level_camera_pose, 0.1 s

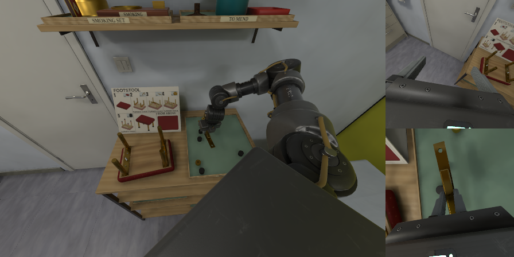R 81 568 524, -10 94 33, 96 0 28, 19. L -574 221 -19, -39 59 71, 90 9 42, 110. Base. Head -41 46. Camera 1487, 0 72 69, 100 0 0
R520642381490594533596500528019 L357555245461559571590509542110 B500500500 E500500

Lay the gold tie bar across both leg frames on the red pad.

R513634374485594530590500544000 L356555245
